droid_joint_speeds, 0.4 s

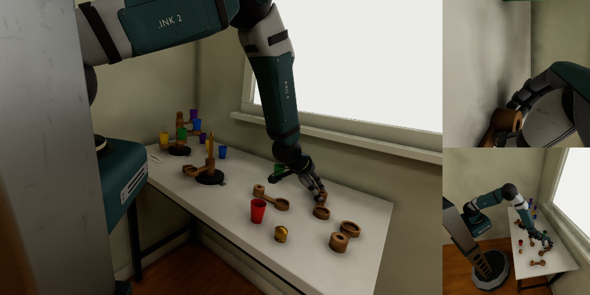R joints 61 57 100 -30 -54, 352 -575 22, -23 -60 -76, 93 -36 0, 30, tips 15 21 124, 21 67 126, 4 66 126. Torso joints 667. Base. Camera -238 -230 367, 94 -3 -33, -1 -100 6

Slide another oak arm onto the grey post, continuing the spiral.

[0.00, -0.01, 0.01, 0.00, 0.00, 0.86, 0.006, 0.043, -0.014, -0.002, -0.030, -0.011, 0.002, -0.017, -0.007, 0.000, 0.000, 0.000, 0.000]
